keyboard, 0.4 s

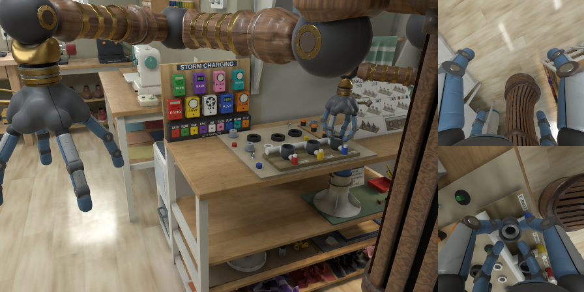R 514 545 1338, 0 100 0, -73 0 -68, 55, tips 0 -39 179, 38 0 179, 0 36 179, -38 0 179. L -293 312 551, 0 100 0, -65 1 76, 195, tips 0 110 179, 110 0 179, 0 -110 179, -110 0 179. Camera 639, 0 41 91, 100 0 0

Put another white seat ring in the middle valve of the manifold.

R> r4 x3 thumb 0 2 -1 index -3 0 0 ring 3 0 0
